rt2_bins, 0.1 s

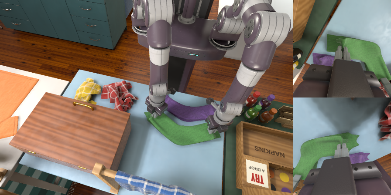R 404 -40 872, 0 0 -100, -49 -87 0, 4. L 414 237 873, 1 0 -100, 47 -88 0, 7. Base. Camera 816 18 1657, -53 -13 -84, -26 96 1

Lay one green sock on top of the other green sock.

0 124 128 119 128 128 128 253 124 128 119 128 128 128 233 128 128 128
